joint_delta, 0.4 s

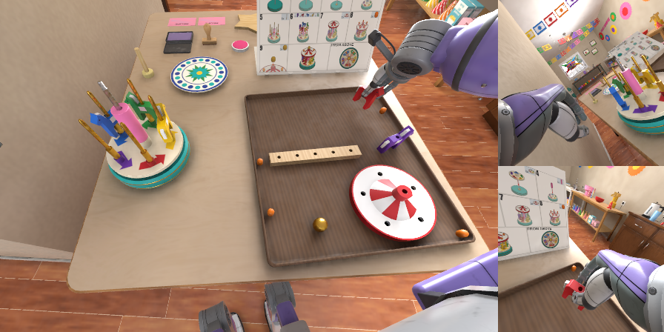R joints 127 80 -114 100 45 -61 111, 525 -504 816, 24 9 -97, 38 -93 0, 14, tips 16 31 124, 21 62 125, 4 59 126, -13 56 122. L joints 100 94 -84 108 147 -16 -66, 518 362 909, 43 -24 -87, -76 42 -50, 10, tips 15 -34 125, 21 -60 126, 4 -59 125, -12 -60 122. Torso joints 342. Base. Head -18 59. Camera 174 -21 1206, 48 -16 -86, -31 -95 0

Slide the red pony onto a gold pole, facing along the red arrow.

R558498484651488457475486t499521493i499489496m501491496r501497498 L500500501500497500503501t500500500i500500500m500500500r500500500 B500500500
